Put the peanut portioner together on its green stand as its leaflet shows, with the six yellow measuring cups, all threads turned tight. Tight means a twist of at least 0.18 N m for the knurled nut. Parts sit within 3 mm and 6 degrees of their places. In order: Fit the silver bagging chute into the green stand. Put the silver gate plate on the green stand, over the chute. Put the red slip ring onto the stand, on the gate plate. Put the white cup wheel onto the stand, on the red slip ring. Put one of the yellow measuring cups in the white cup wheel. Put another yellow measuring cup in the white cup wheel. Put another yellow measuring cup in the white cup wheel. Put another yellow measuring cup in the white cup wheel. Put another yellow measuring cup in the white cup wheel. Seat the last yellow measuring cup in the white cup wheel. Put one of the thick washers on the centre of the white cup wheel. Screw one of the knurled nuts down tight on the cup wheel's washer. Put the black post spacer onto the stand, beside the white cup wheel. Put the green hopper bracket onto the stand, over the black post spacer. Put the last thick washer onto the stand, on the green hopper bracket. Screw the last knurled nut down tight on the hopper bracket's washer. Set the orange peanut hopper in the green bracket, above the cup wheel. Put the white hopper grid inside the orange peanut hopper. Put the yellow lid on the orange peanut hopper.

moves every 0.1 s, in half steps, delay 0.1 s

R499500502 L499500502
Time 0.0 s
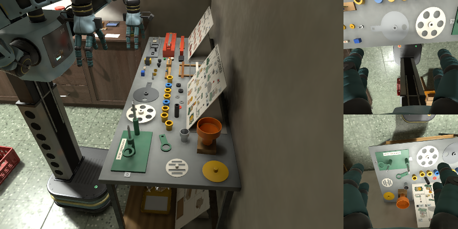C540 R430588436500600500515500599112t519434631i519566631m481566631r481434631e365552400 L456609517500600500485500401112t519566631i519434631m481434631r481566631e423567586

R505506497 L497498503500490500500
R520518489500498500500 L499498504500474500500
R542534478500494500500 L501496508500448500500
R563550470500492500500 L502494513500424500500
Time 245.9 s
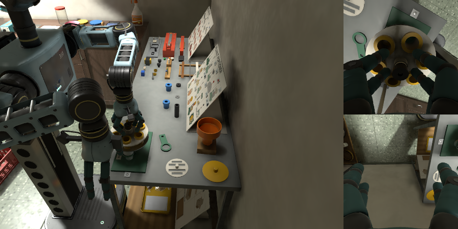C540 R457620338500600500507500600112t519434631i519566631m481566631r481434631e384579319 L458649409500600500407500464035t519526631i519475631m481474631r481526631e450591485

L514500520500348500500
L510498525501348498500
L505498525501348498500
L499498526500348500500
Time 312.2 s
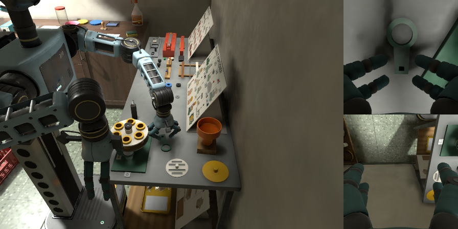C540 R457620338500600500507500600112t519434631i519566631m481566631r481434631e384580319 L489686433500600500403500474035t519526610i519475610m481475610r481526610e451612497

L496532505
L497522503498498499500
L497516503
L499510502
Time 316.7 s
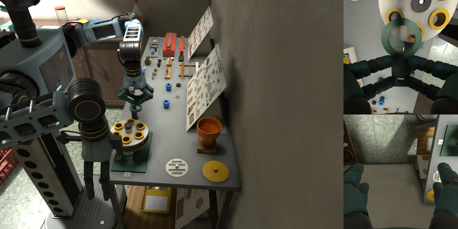C540 R457620338500600500507500600112t519434631i519566631m481566631r481434631e384579319 L462639436501600499400501501017t519517607i519484607m481484607r481517607e451588512

hold
hold
hold
hold
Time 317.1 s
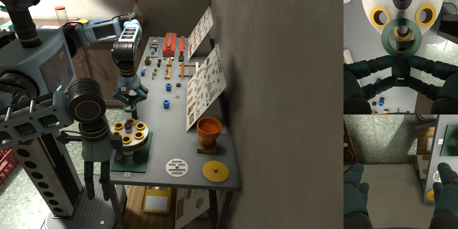C540 R457620338500600500507500600112t519434631i519566631m481566631r481434631e384579319 L458641436500600499400500506017t519517607i519484607m481484607r481517607e451589513

hold
L499500502
L499504502
L499508502501500498500
L497512503
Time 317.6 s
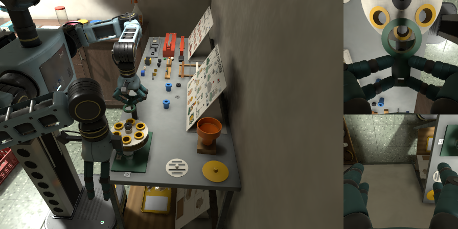C540 R457620338500600500507500600112t519434631i519566631m481566631r481434631e384579319 L458641436500600500400500506017t519517607i519484607m481484607r481517607e451589513

L497512503
L497512503
L499512502
L499512502
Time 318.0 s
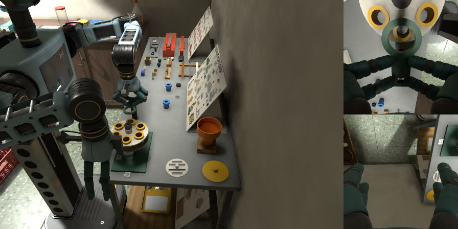C540 R457620338500600500507500600112t519434631i519566631m481566631r481434631e384579319 L458643436501600500400500506017t519517607i519484607m481484607r481517607e451590513

L499514502
L497514503
L497514503
L497512503t500492495i500514489m500514488
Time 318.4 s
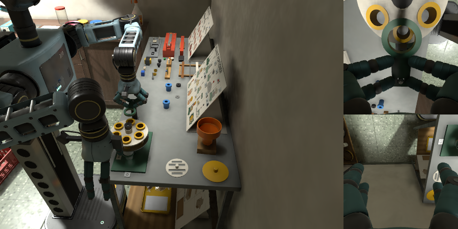C540 R457620338500600500507500600112t519434631i519566631m481566631r481434631e384579319 L458645436501600500400501506017t519517607i519484607m481484607r481517607e451591513

L497512503
L497512503
L499512502
hold
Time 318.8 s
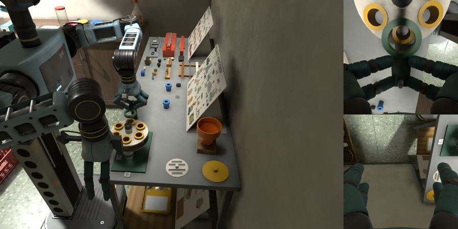C540 R457620338500600500507500600112t519434631i519566631m481566631r481434631e384579319 L458648436501600500400501506017t519517607i519484607m481484607r481517607e451592513

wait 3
Lt500496498i500508495m500508495r500492495
Lt500500499i500500499m500500501r500500501
Lt500502500i500498500m500498500r500502500
Lt500504500i500495500m500495500r500504500
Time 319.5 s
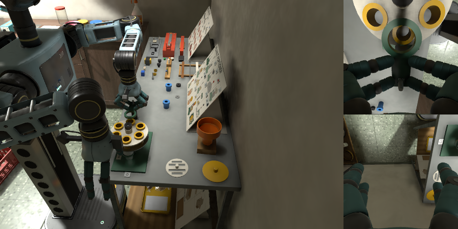C540 R457620338500600500507500600112t519434631i519566631m481566631r481434631e384580319 L458648436501600500400501506017t519517607i519484607m481484607r481517607e451592513

Lt500506502i500492502m500492502r500508502
L497500503t500506503i500493503m500493503r500509503
Li500495503r500506503
Lm500497501
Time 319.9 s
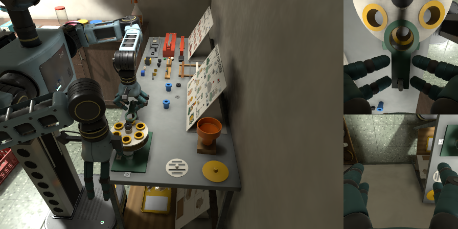C540 R457620338500600500507500600112t519434631i519566631m481566631r481434631e384579319 L458648436501600500400501506030t519523609i519477608m481477609r481524609e451592513

Li500498501m500498501r500501501
Lt500501500
L497486503
L499464504
L509444523500498500500t500499499i500502499m500502499r500498499
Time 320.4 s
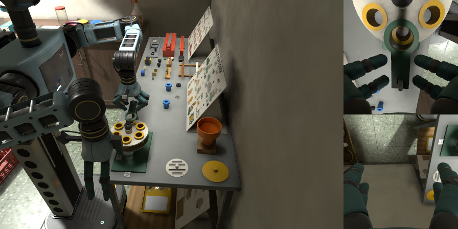C540 R457620338500600500507500600112t519434631i519566631m481566631r481434631e384579319 L458648436501600500400501506035t519526610i519475610m481474610r481526610e451592513

L527438555500492500500t500496498i500507497m500507497r500493497
L543458587502486501500t500498499i500503499m500503499r500497499
L555490611500482500500t500495497i500507496m500507496r500492496
L560524623502480501500t500501500i500497500m500497500r500502500e470512593
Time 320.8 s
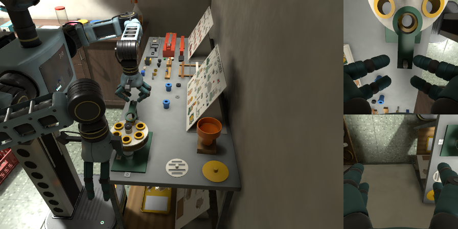C540 R457620338500600500507500600112t519434631i519566631m481566631r481434631e384579319 L461640442501600500400501503029t519523609i519479608m481478609r481522609e450589518

L563546626500478500500i500497501m500497501
L563558626500478500500
L562562624500478500500t500501501
L562564624500478500500
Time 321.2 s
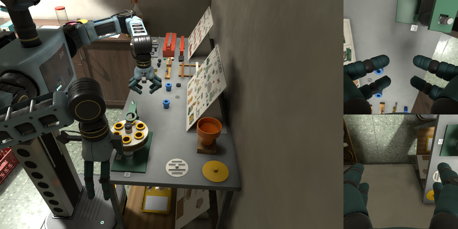C540 R457620338500600500507500600112t519434631i519566631m481566631r481434631e384580319 L471645461500600500400500491031t519524608i519477609m481477609r481523608e445592533

L562564624503478500500
L562566624503480500500
L562566624503480500500
L562566624501480498500
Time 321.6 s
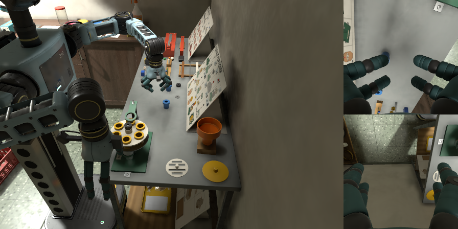C540 R457620338500600500507500600112t519434631i519566631m481566631r481434631e384580319 L480654478499600499402499481032t519524609i519476609m481476609r481524609e438597544

L562564624501478498500
L562564624501478498500
L562564624501478498500
L562564622501480498500
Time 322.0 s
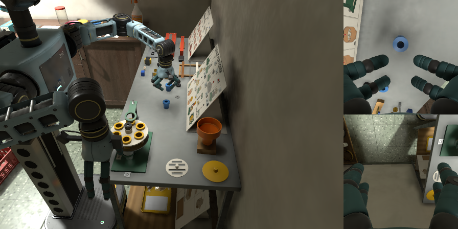C540 R457620338500600500507500600112t519434631i519566631m481566631r481434631e384580319 L492665500499600500405499469032t519524609i519476609m481476609r481524609e434601549

L560566617501480498500e500518497
L550564598500484497500
L537560571501488496500
L520546541
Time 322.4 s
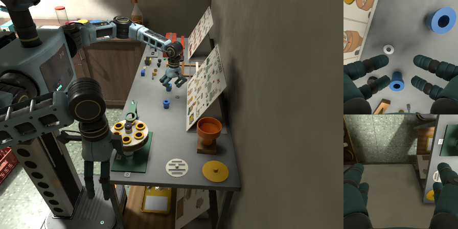C540 R457620338500600500507500600112t519434631i519566631m481566631r481434631e384580319 L501676518498600499409498459032t519524609i519476609m481476609r481524609e434605549

L509528521
hold
hold
hold
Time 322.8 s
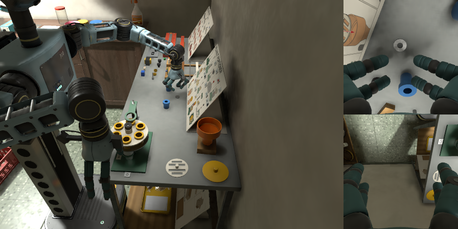C540 R457620338500600500507500600112t519434631i519566631m481566631r481434631e384580319 L504682523500600500410500456032t519524609i519476609m481476609r481524609e434607548

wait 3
L498500499
hold
L497500497
hold
L498498499
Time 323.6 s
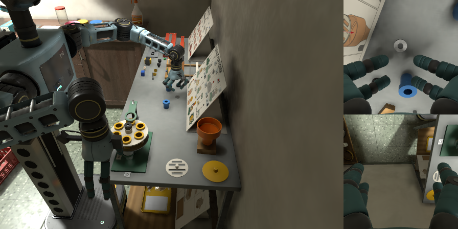C540 R457620338500600500507500600112t519434631i519566631m481566631r481434631e384580319 L504682523500600500410500456032t519524609i519476609m481476609r481524609e434607548

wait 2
L499518502
L499536502500498500500
L499552502
L499554502
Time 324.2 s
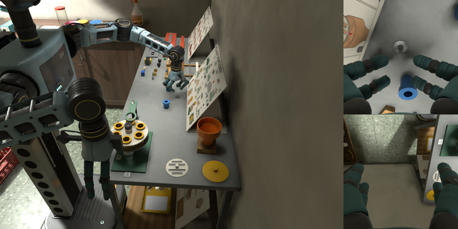C540 R457620338500600500507500600112t519434631i519566631m481566631r481434631e384580319 L504684523500600500410500456032t519524609i519476609m481476609r481524609e435608548

L499544502
L499532502
L497522500
L497516500
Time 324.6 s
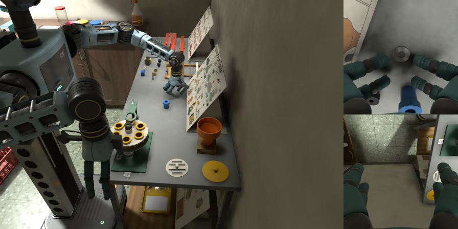C540 R457620338500600500507500600112t519434631i519566631m481566631r481434631e384580319 L504692523500600500411500455032t519524609i519476609m481476609r481524609e436611546

L497510500
hold
hold
Lt500495500i500505500m500505500r500495500
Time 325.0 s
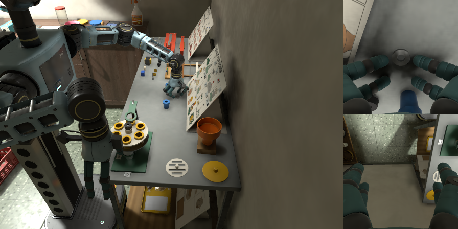C540 R457620338500600500507500600112t519434631i519566631m481566631r481434631e384580319 L504694523500600500411500455032t519524609i519476609m481476609r481524609e436612546

hold
Lt500495500i500505500m500505500
L499500502t500495500i500505500m500505500r500495500
Lt500495500i500505500m500505500
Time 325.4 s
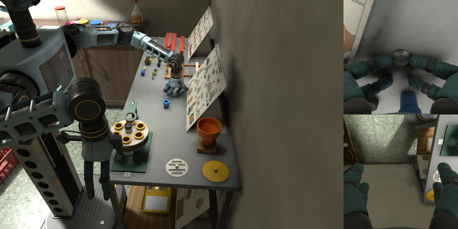C540 R457620338500600500507500600112t519434631i519566631m481566631r481434631e384580319 L504694523500600500411500455021t519519609i519481609m481481609r481519609e436612545

Lt500495500i500505500m500505500r500496500
Lt500501500i500499500m500505500r500496500
Li500499500m500505500r500496500
Lm500505500r500496500
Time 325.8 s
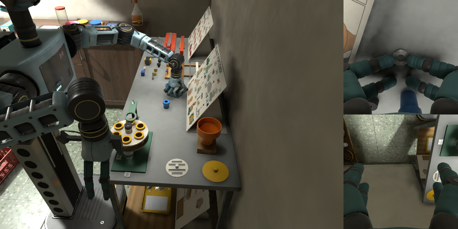C540 R457620338500600500507500600112t519434631i519566631m481566631r481434631e384580319 L504694523500600500411500455016t519516609i519484609m481487609r481514609e436612546

Lm500505500r500496500
Lm500505500r500496500
L497500500m500505500r500496500
Lr500496500
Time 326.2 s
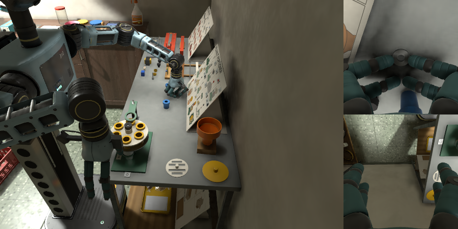C540 R457620338500600500507500600112t519434631i519566631m481566631r481434631e384580319 L504694523500600500411500455018t519517609i519483609m481493609r481510609e436612545

Lr500496500
L497502500t500499500i500502499m500502499r500499499
Lt500497499i500504498m500504497r500497497
hold
L499500502i500504499
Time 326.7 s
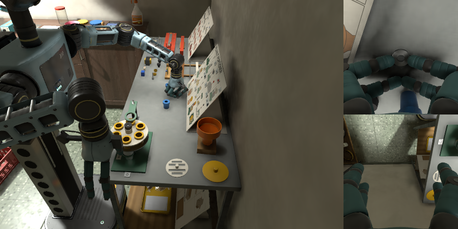C540 R457620338500600500507500600112t519434631i519566631m481566631r481434631e384580319 L504694523500600500411500455015t519516608i519484608m481495609r481508608e436612545

Lr500497498
Lm500504498
Li500503499r500496498
Lt500498499i500504498m500505497r500495497
hold
Lt500497498i500505497m500506496r500494496
L497498500
L497492500t500496498i500506497m500507495r500493496
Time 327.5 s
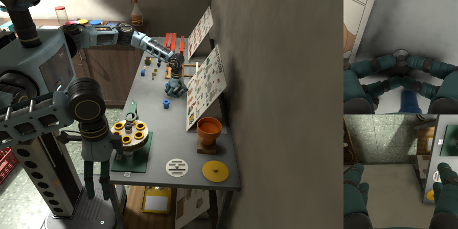C540 R457620338500600500507500600112t519434631i519566631m481566631r481434631e384580319 L504694523500600500411500455013t519515608i519486608m481496609r481507608e436612545

L497486500i500507496r500492495
L497476500t500495498i500508496m500508494
L494458492500502500500t500495497i500508495m500509493r500491494
L487440481500504500500
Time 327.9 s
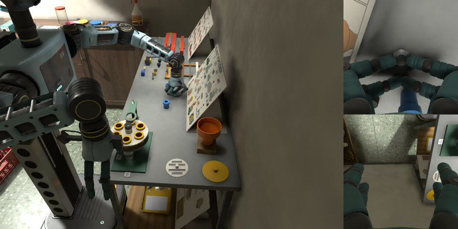C540 R457620338500600500507500600112t519434631i519566631m481566631r481434631e384580319 L504693523500600500411500455013t519515608i519486608m481496608r481507608e436611546

L474430459500510500500t500493496i500510493m500510492r500490493
L460430439500516500500
L452434421499520502500t500493495i500511492m500511491r500489491
L445436413499522502500
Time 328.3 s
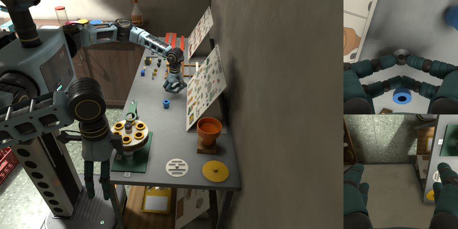C540 R457620338500600500507500600112t519434631i519566631m481566631r481434631e384580319 L502683518501600500409501459013t519515608i519486608m481496608r481507608e434607549

L444438409500522503500
L444440409500522503500
L444440409499522502500
L442442408499522502500
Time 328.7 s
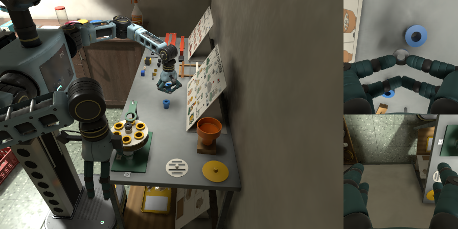C540 R457620338500600500507500600112t519434631i519566631m481566631r481434631e384580319 L493673504500600500405500470013t519515608i519486608m481496608r481506608e433604550

L442442408499524502500e518476482
L443440406499524502500e522474474
L442440408500524503500
L442440408499522502500
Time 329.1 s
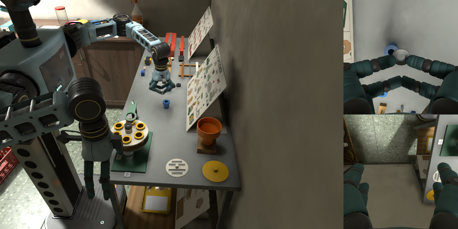C540 R457620338500600500507500600112t519434631i519566631m481566631r481434631e384579319 L485664490500600500402500482013t519515608i519486608m481496608r481506608e435600548

L442442408500522500500
L444442409499522502500
L444442409499524502500
L444440409499524502500
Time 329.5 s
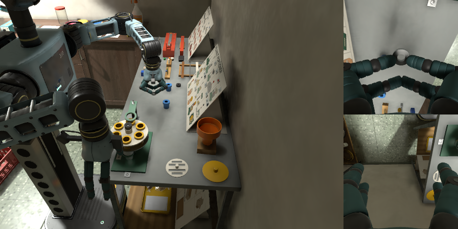C540 R457620338500600500507500600112t519434631i519566631m481566631r481434631e384579319 L477656477500600500400500493013t519515608i519486608m481496608r481506608e440597542

L444442409500522500500
L442442411500522500500
L442442411500522500500e529466430
L444448415499522502500
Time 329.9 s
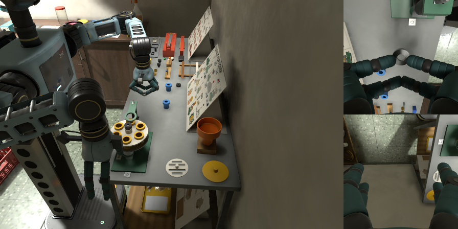C540 R457620338500600500507500600112t519434631i519566631m481566631r481434631e384579319 L468645460500600500400500507013t519515608i519486608m481496608r481506608e445593533

L453468428499518502500
L466492447499514502500
L478504470
hold
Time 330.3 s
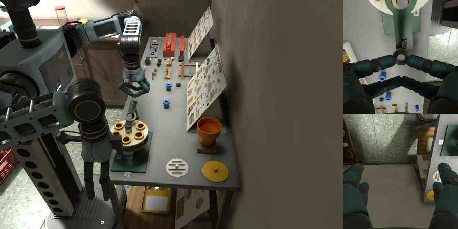C540 R457620338500600500507500600112t519434631i519566631m481566631r481434631e384580319 L461639449500600501401500516013t519515608i519486608m481496608r481506608e448589523

hold
hold
hold
hold
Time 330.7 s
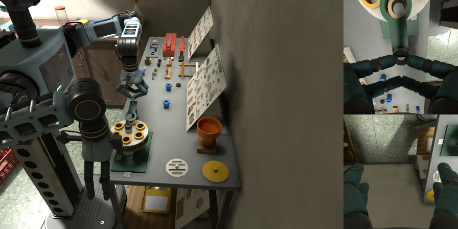C540 R457620338500600500507500600112t519434631i519566631m481566631r481434631e384580319 L459640446500600500402500519013t519515608i519486608m481496608r481506608e449589522

L499500502
hold
hold
L499500504
hold
hold
Lt500492495i500512491
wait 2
L497502503
L497506503498500499500
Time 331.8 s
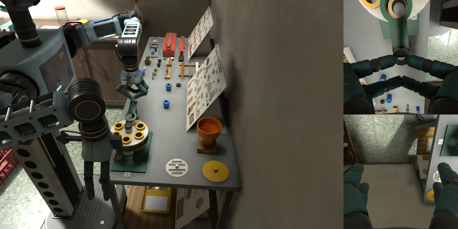C540 R457620338500600500507500600112t519434631i519566631m481566631r481434631e384580319 L459640446500600500402500519013t519515608i519486608m481496608r481506608e449589522

L497510503
L497514503497502500500
L497514503
L497514503
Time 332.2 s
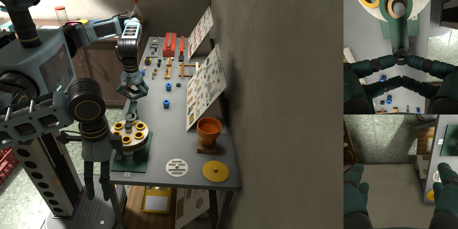C540 R457620338500600500507500600112t519434631i519566631m481566631r481434631e384580319 L459642446500600500402500519013t519515608i519486608m481496608r481506608e449590523

L497512503498500499500
L499512502
L499514502
L497514503
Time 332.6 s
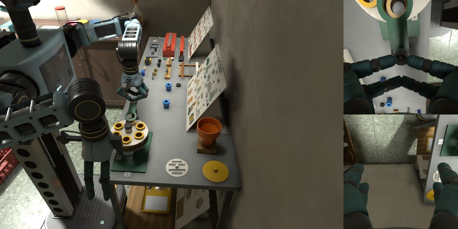C540 R457620338500600500507500600112t519434631i519566631m481566631r481434631e384580319 L459644446500600499402500520013t519515608i519486608m481496608r481506608e449591523

L497514503
L497512503
L497512503
L499510502
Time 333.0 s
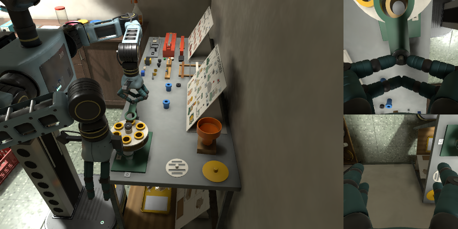C540 R457620338500600500507500600112t519434631i519566631m481566631r481434631e384580319 L459646446500600499402500520013t519515608i519486608m481496608r481506608e449592523

hold
L499500502
hold
hold
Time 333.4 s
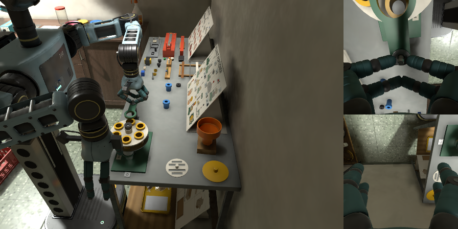C540 R457620338500600500507500600112t519434631i519566631m481566631r481434631e384580319 L459647447500600499402500520013t519515608i519486608m481496608r481506608e449593523

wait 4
L497500503
hold
hold
L496500502
hold
L497502500
hold
L499504502
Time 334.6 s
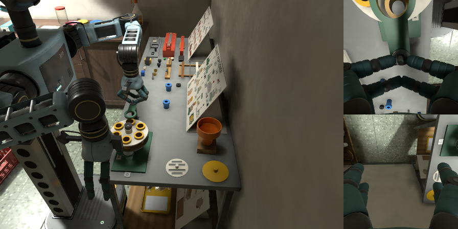C540 R457620338500600500507500600112t519434631i519566631m481566631r481434631e384580319 L459647446500600499402500520013t519515608i519486608m481496608r481506608e449593523

hold
hold
L499500502
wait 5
Lm500510491r500490491
Lt500493496
Lt500494497i500510493m500508493r500492493
Lt500498499i500504498m500501498r500499498
Lt500501500i500499500m500496500r500504500
Lt500503500i500497500m500494500r500506500
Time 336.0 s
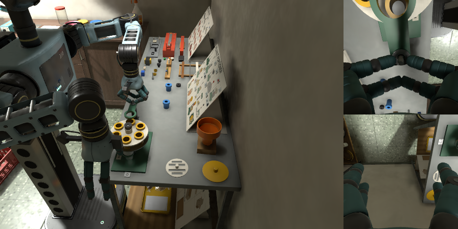C540 R457620338500600500507500600112t519434631i519566631m481566631r481434631e384580319 L459647446500600499402500520013t519515608i519486608m481496608r481507608e449593523

Lt500505500i500494500m500493500r500507500
Lt500512502i500489502m500481501r500516501
L497498503t500512503
Lt500506501i500494501
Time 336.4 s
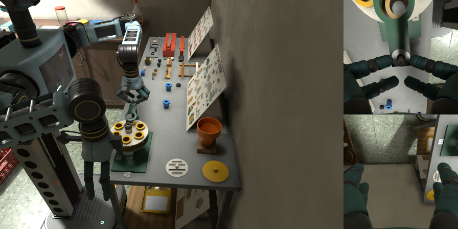C540 R457620338500600500507500600112t519434631i519566631m481566631r481434631e384580319 L459647446500600499402500520024t519521609i519481609m481486609r481516608e449593523

Lt500499499i500498500m500495500
Lr500501500
L497500503
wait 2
Lm500501500r500499500
hold
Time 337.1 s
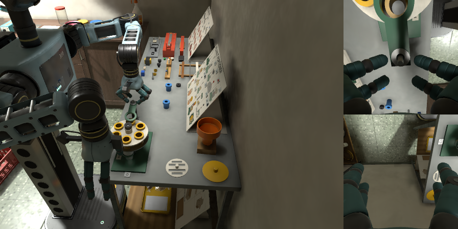C540 R457620338500600500507500600112t519434631i519566631m481566631r481434631e384580319 L459647446500600499402500520033t519525609i519475610m481475609r481524609e449593523

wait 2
Lt500501502i500499502m500499502r500501502
Lt500509511i500491511m500491511r500510511
Lt500522519i500476520m500476520r500524520
Lt500534518i500469519m500469519r500531519
Lt500528511i500472512m500472512r500528512
